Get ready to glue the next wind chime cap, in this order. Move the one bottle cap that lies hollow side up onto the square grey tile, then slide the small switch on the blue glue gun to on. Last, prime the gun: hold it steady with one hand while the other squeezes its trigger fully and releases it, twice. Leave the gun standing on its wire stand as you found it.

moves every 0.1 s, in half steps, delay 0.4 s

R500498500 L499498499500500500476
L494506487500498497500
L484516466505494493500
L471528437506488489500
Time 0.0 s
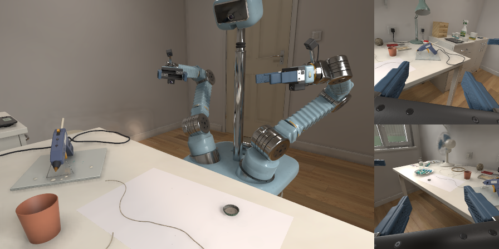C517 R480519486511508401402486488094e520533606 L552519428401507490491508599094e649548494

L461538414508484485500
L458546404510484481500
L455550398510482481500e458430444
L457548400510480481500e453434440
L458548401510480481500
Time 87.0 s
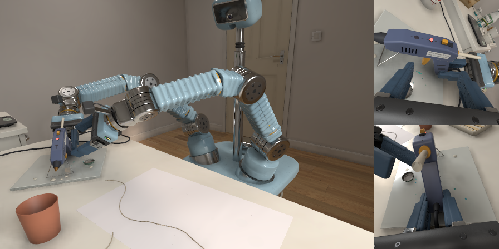C517 R402566412527556421405500468025e448529510 L415556403413546517485441580079e539523428

hold
hold
hold
hold
hold
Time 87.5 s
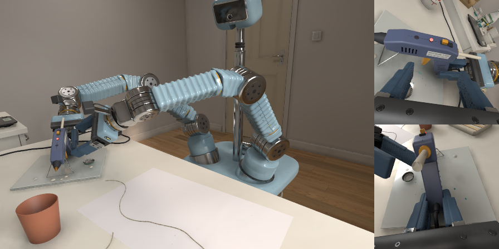C517 R402566412527556421405500468025e448529510 L415556403413546517485441580079e539523428

hold
hold
hold
hold
hold
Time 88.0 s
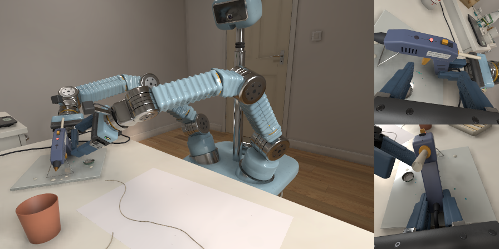C517 R402566412527556421405500468025e448529510 L415556403413546517485441580079e539523428

hold
hold
hold
hold
hold
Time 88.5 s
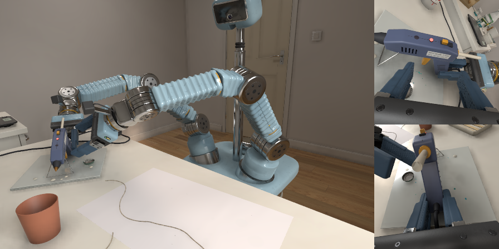C517 R402566412527556421405500468025e448529510 L415556403413546517485441580079e539523428

hold
hold
hold
hold
hold
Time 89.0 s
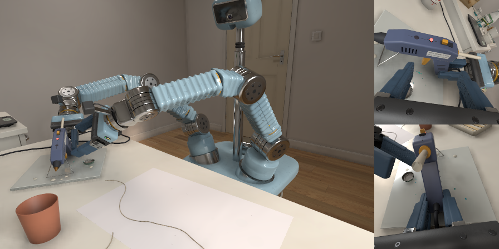C517 R402566412527556421405500468025e448529510 L415556403413546517485441580079e539523428

hold
hold
hold
hold
hold
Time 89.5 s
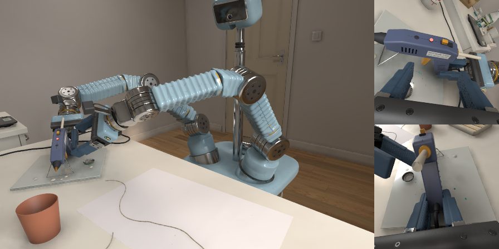C517 R402566412527556421405500468025e448529510 L415556403413546517485441580079e539523428

hold
hold
hold
hold
hold
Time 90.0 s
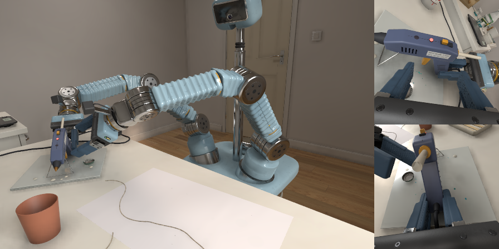C517 R402566412527556421405500468025e448529510 L415556403413546517485441580079e539523428

hold
hold
hold
hold
hold
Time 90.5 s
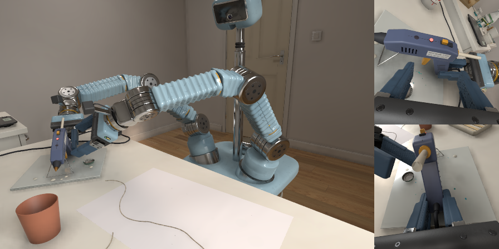C517 R402566412527556421405500468025e448529510 L415556403413546517485441580079e539523428

hold
hold
hold
hold
hold
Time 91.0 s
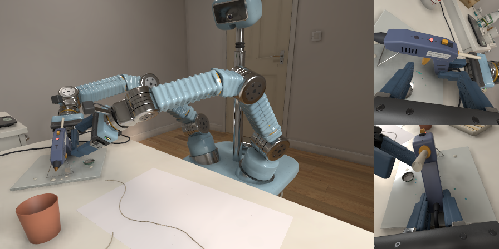C517 R402566412527556421405500468025e448529510 L415556403413546517485441580079e539523428

hold
hold
hold
hold
hold
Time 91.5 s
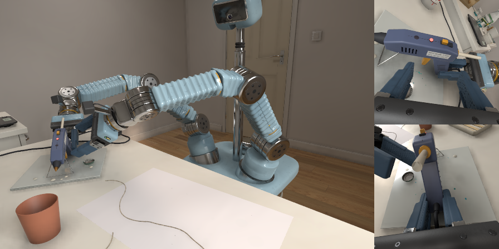C517 R402566412527556421405500468025e448529510 L415556403413546517485441580079e539523428

hold
hold
hold
hold
hold
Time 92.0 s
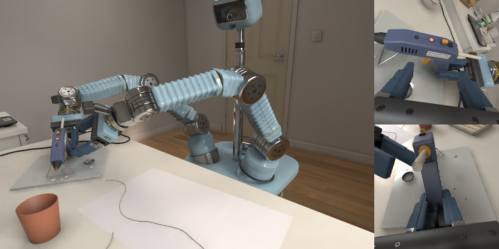C517 R402566412527556421405500468025e448529510 L415556403413546517485441580079e539523428

hold
hold
hold
hold
hold
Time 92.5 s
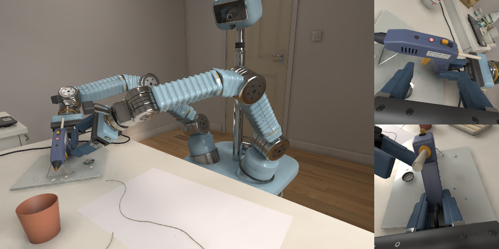C517 R402566412527556421405500468025e448529510 L415556403413546517485441580079e539523428

hold
hold
hold
hold
hold
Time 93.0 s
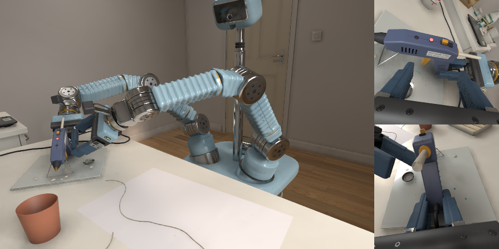C517 R402566412527556421405500468025e448529510 L415556403413546517485441580079e539523428

hold
hold
hold
hold
hold
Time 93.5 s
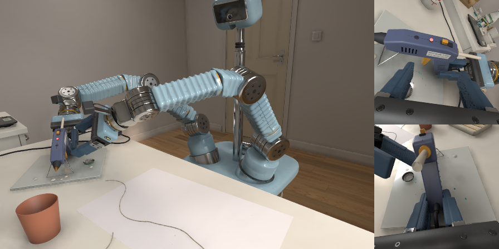C517 R402566412527556421405500468025e448529510 L415556403413546517485441580079e539523428

hold
hold
hold
hold
hold
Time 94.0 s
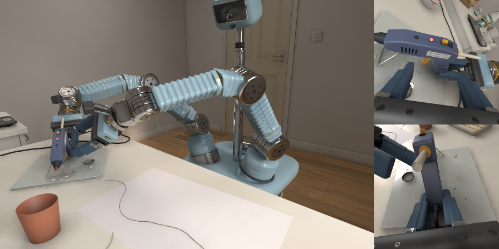C517 R402566412527556421405500468025e448529510 L415556403413546517485441580079e539523428

hold
hold
hold
hold
hold
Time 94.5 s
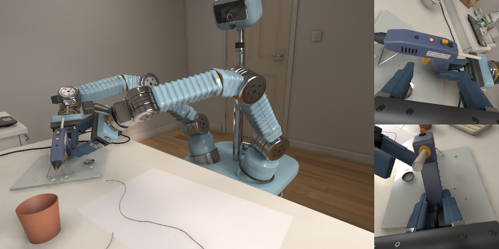C517 R402566412527556421405500468025e448529510 L415556403413546517485441580079e539523428

hold
hold
hold
hold
hold
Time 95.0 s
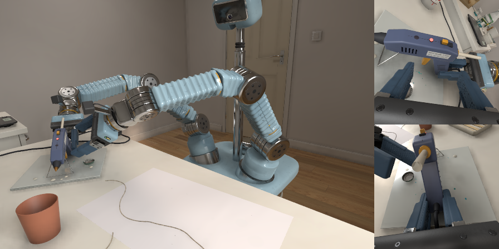C517 R402566412527556421405500468025e448529510 L415556403413546517485441580079e539523428

hold
hold
hold
hold
hold
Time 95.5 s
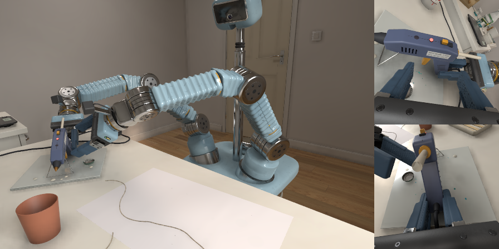C517 R402566412527556421405500468025e448529510 L415556403413546517485441580079e539523428

hold
hold
hold
hold
hold
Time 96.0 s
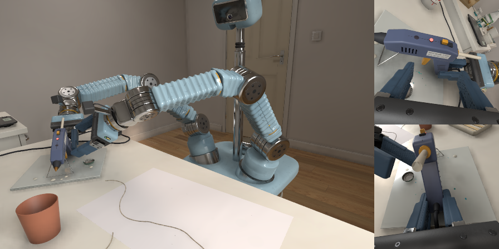C517 R402566412527556421405500468025e448529510 L415556403413546517485441580079e539523428

hold
hold
hold
hold
hold
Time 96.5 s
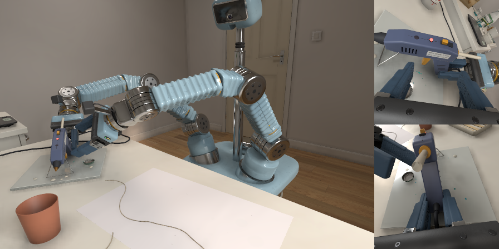C517 R402566412527556421405500468025e448529510 L415556403413546517485441580079e539523428

hold
hold
hold
hold
hold
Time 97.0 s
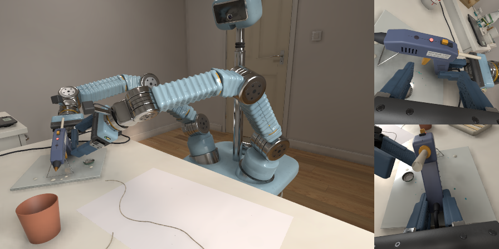C517 R402566412527556421405500468025e448529510 L415556403413546517485441580079e539523428

hold
hold
hold
hold
hold
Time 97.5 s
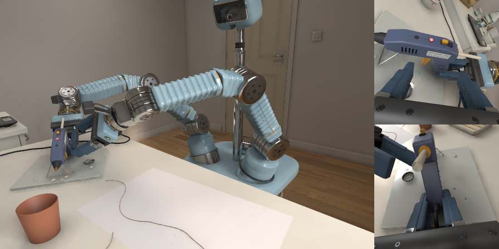C517 R402566412527556421405500468025e448529510 L415556403413546517485441580079e539523428

hold
hold
hold
hold
hold
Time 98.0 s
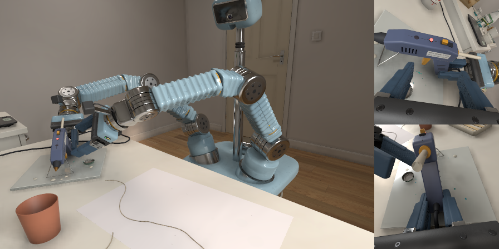C517 R402566412527556421405500468025e448529510 L415556403413546517485441580079e539523428

hold
hold
hold
hold
hold
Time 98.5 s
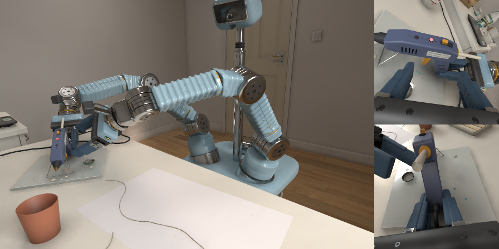C517 R402566412527556421405500468025e448529510 L415556403413546517485441580079e539523428

hold
hold
hold
hold
hold
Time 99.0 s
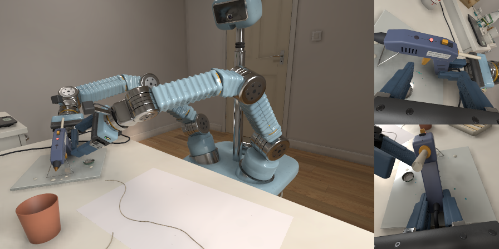C517 R402566412527556421405500468025e448529510 L415556403413546517485441580079e539523428

hold
hold
hold
hold
hold
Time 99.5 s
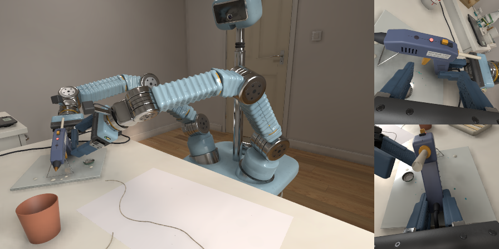C517 R402566412527556421405500468025e448529510 L415556403413546517485441580079e539523428

hold
hold
hold
hold
hold
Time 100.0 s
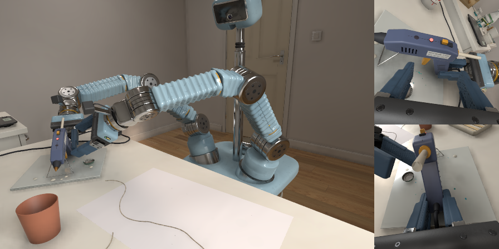C517 R402566412527556421405500468025e448529510 L415556403413546517485441580079e539523428

hold
hold
hold
hold
hold
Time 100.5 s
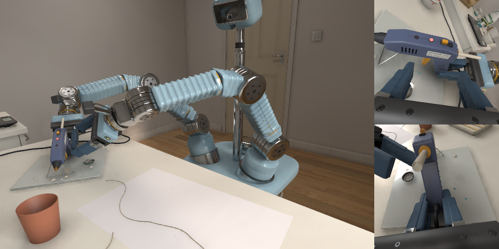C517 R402566412527556421405500468025e448529510 L415556403413546517485441580079e539523428

hold
hold
hold
hold
hold
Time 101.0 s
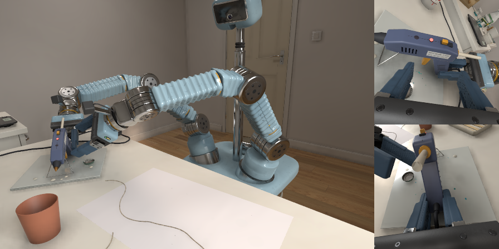C517 R402566412527556421405500468025e448529510 L415556403413546517485441580079e539523428

hold
hold
hold
hold
hold
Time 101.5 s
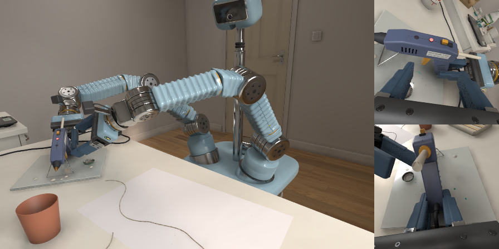C517 R402566412527556421405500468025e448529510 L415556403413546517485441580079e539523428

hold
hold
hold
hold
hold
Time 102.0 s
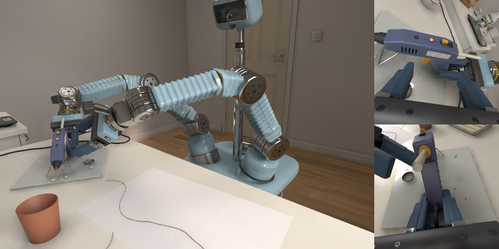C517 R402566412527556421405500468025e448529510 L415556403413546517485441580079e539523428

hold
hold
hold
hold
hold
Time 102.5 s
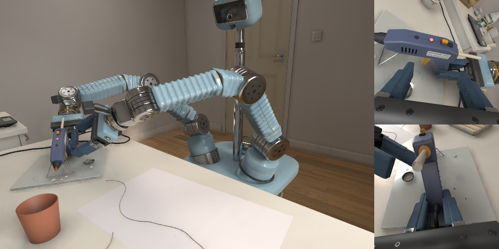C517 R402566412527556421405500468025e448529510 L415556403413546517485441580079e539523428

hold
hold
hold
hold
hold
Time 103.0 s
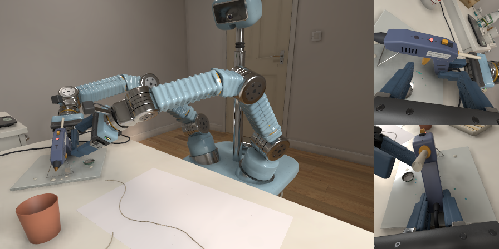C517 R402566412527556421405500468025e448529510 L415556403413546517485441580079e539523428

hold
hold
hold
hold
hold
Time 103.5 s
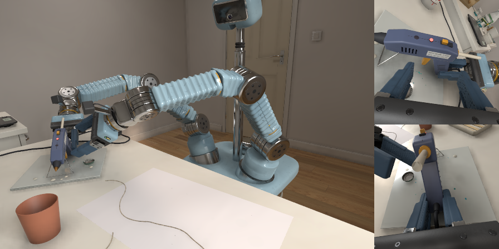C517 R402566412527556421405500468025e448529510 L415556403413546517485441580079e539523428

hold
hold
hold
hold
hold
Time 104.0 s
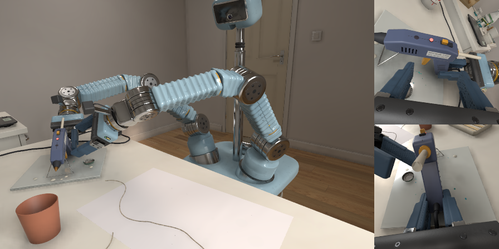C517 R402566412527556421405500468025e448529510 L415556403413546517485441580079e539523428

hold
hold
hold
hold
hold
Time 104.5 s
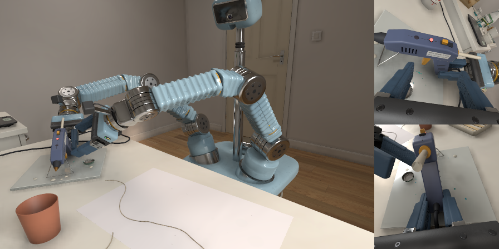C517 R402566412527556421405500468025e448529510 L415556403413546517485441580079e539523428

hold
hold
hold
hold
hold
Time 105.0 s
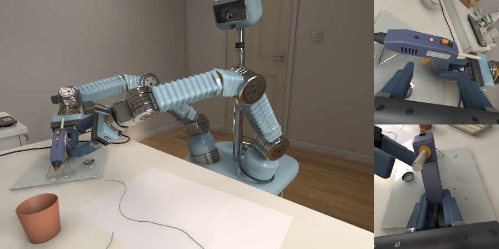C517 R402566412527556421405500468025e448529510 L415556403413546517485441580079e539523428

hold
hold
hold
hold
hold
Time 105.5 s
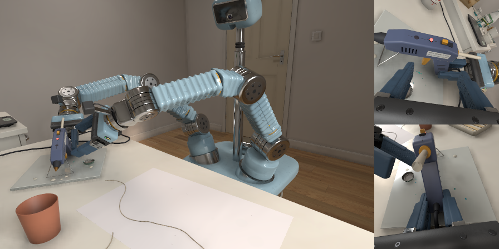C517 R402566412527556421405500468025e448529510 L415556403413546517485441580079e539523428

hold
hold
hold
hold
hold
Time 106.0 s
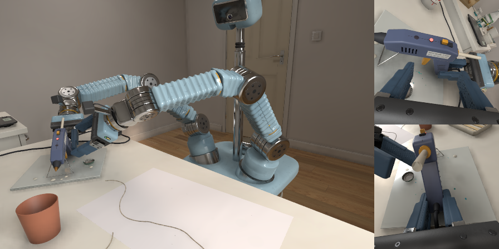C517 R402566412527556421405500468025e448529510 L415556403413546517485441580079e539523428

hold
hold
hold
hold
hold
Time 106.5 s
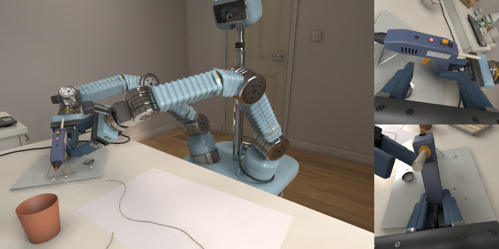C517 R402566412527556421405500468025e448529510 L415556403413546517485441580079e539523428

hold
hold
hold
hold
hold
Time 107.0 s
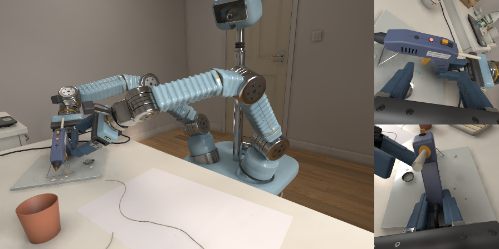C517 R402566412527556421405500468025e448529510 L415556403413546517485441580079e539523428

hold
hold
hold
hold
hold
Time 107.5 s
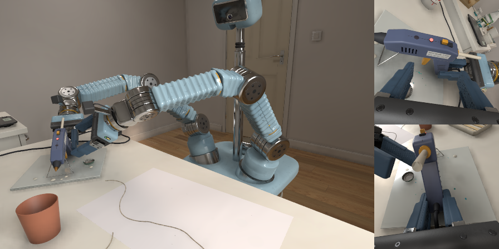C517 R402566412527556421405500468025e448529510 L415556403413546517485441580079e539523428

hold
hold
hold
hold
hold
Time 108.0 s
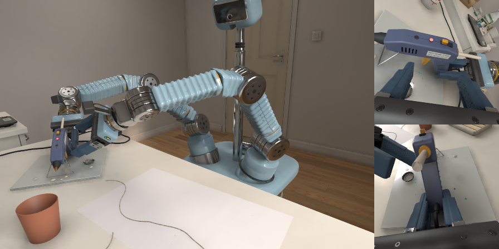C517 R402566412527556421405500468025e448529510 L415556403413546517485441580079e539523428

hold
hold
hold
hold
hold
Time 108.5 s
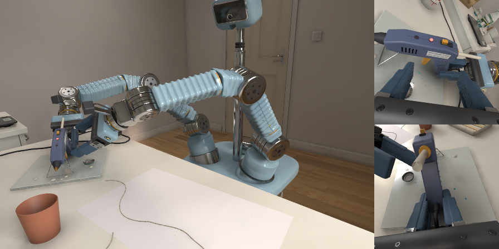C517 R402566412527556421405500468025e448529510 L415556403413546517485441580079e539523428

hold
hold
hold
hold
hold
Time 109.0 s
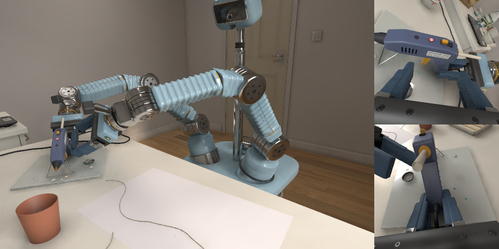C517 R402566412527556421405500468025e448529510 L415556403413546517485441580079e539523428

hold
hold
hold
hold
hold
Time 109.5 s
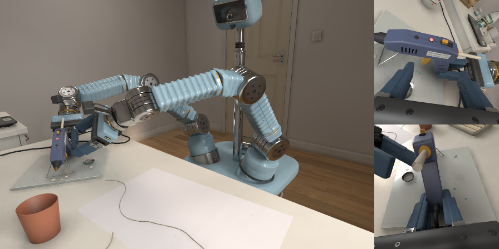C517 R402566412527556421405500468025e448529510 L415556403413546517485441580079e539523428

hold
hold
hold
hold
hold
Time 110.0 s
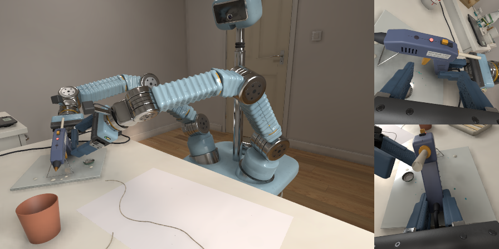C517 R402566412527556421405500468025e448529510 L415556403413546517485441580079e539523428

hold
hold
hold
hold
hold
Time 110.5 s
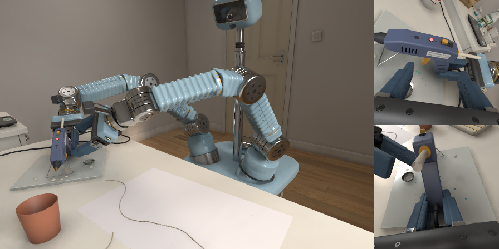C517 R402566412527556421405500468025e448529510 L415556403413546517485441580079e539523428

hold
hold
hold
hold
hold
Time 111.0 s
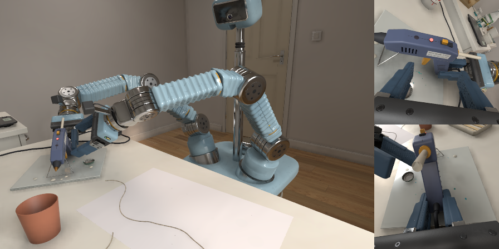C517 R402566412527556421405500468025e448529510 L415556403413546517485441580079e539523428

hold
hold
hold
hold
hold
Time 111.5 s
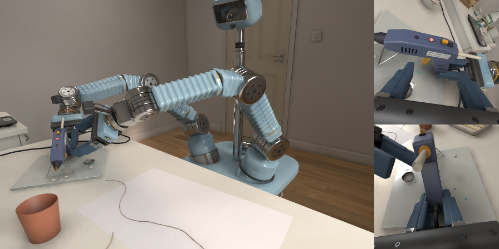C517 R402566412527556421405500468025e448529510 L415556403413546517485441580079e539523428

hold
hold
hold
hold
hold
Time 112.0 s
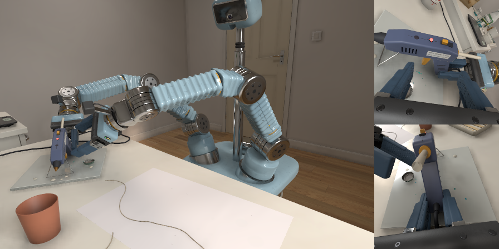C517 R402566412527556421405500468025e448529510 L415556403413546517485441580079e539523428

hold
hold
hold
hold
hold
